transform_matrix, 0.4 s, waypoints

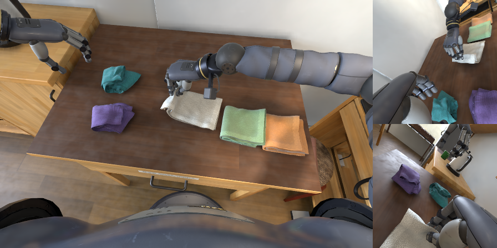R 489 40 869, 7 24 -97, 28 93 25, 3, tips 15 34 124, 22 52 126, 3 52 127, -12 48 122, -28 49 109. L 488 301 993, 7 -12 -99, -50 86 -14, 56, tips 15 -11 124, 21 -82 125, 4 -82 125, -12 -82 122, -28 -85 109. Base. Head 0 62. Camera 114 0 1347, 47 0 -88, 0 -100 0
right matrix: -0.957 0.283 0.069 0.489 0.291 0.927 0.238 0.040 0.004 0.248 -0.969 0.869; gripper: 0.003; thumb: 0.015 0.034 0.124; index: 0.022 0.052 0.126; middle: 0.003 0.052 0.127; ring: -0.012 0.048 0.122; little: -0.028 0.049 0.109
left matrix: -0.866 -0.496 0.070 0.488 -0.501 0.858 -0.118 0.301 -0.001 -0.137 -0.991 0.993; gripper: 0.056; thumb: 0.015 -0.011 0.124; index: 0.021 -0.082 0.125; middle: 0.004 -0.082 0.125; ring: -0.012 -0.082 0.122; little: -0.028 -0.085 0.109
base: 0.000 0.000 0.000
head: 0.000 1.082

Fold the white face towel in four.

right matrix: -0.957 0.273 0.102 0.481 0.292 0.887 0.358 0.014 0.008 0.372 -0.928 0.876; gripper: 0.000; thumb: 0.020 0.068 0.108; index: 0.019 0.029 0.116; middle: 0.005 0.039 0.120; ring: -0.012 0.047 0.122
left index: 0.021 -0.083 0.125; middle: 0.004 -0.083 0.125; ring: -0.012 -0.083 0.122; little: -0.028 -0.084 0.109
